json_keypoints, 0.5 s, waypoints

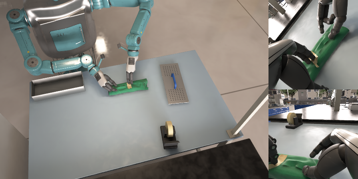R 598 152 861, 32 64 -70, 94 -28 17, 13, tips 15 27 124, 15 67 125, 7 44 74. L 561 262 865, 0 0 -100, -89 45 0, 72, tips 15 -3 124, 22 -90 126, 4 -91 126. Base. Camera 1350 -39 1935, -53 22 -82, 39 92 -1
{"right": {"points": [560.3, 74.3, 945.1, 582.8, 156.2, 858.7, 614.0, 146.8, 864.3], "thumb": [15.0, 27.2, 123.7], "index": [15.0, 66.9, 125.1], "middle": [6.5, 43.7, 73.9]}, "left": {"points": [560.9, 262.3, 985.4, 519.5, 282.8, 865.3, 602.3, 241.4, 865.4], "thumb": [15.3, -2.9, 124.3], "index": [21.6, -90.2, 125.9], "middle": [3.7, -90.5, 125.6]}, "base": [0.0, 0.0, 0.000]}

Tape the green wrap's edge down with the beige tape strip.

{"right": {"points": [560.3, 74.5, 944.6, 582.1, 156.5, 857.9, 615.0, 146.6, 863.9], "thumb": [13.0, 25.2, 123.8], "index": [14.8, 66.5, 125.1], "middle": [6.5, 43.8, 73.5]}, "left": {"points": [550.9, 257.8, 981.9, 509.4, 278.2, 861.9, 592.2, 236.9, 861.9], "thumb": [15.4, -3.0, 124.3], "index": [21.5, -90.4, 125.8], "middle": [3.7, -90.7, 125.6]}}
